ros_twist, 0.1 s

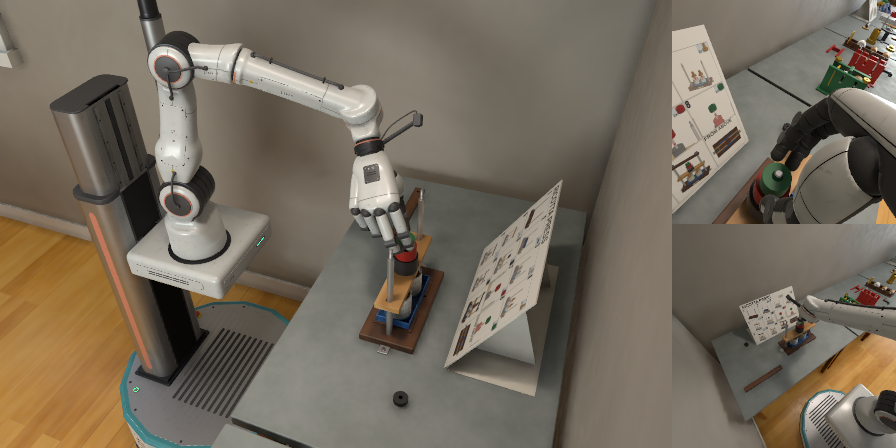R 639 -7 225, 33 8 -94, 25 -97 1, 42, tips 21 35 177, 34 98 178, 9 98 178, -14 57 91, -30 55 82. Base. Camera 914 -966 1055, -32 71 -62, 92 38 -4

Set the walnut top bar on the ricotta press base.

twist: {linear: {x: -0.006, y: -0.002, z: 0.036}, angular: {x: 0.00, y: 0.00, z: 0.00}}
gripper: {position: 0.049}
thumb: {thumb_x: -0.001, thumb_y: -0.025, thumb_z: -0.001}
index: {index_x: 0.000, index_y: 0.025, index_z: 0.000}
middle: {middle_x: 0.000, middle_y: 0.024, middle_z: 0.000}
ring: {ring_x: 0.000, ring_y: 0.000, ring_z: 0.010}
little: {little_x: -0.005, little_y: 0.006, little_z: 0.014}
cmd_vel: {linear: {x: 0.000, y: 0.000}, angular: {z: 0.00}}
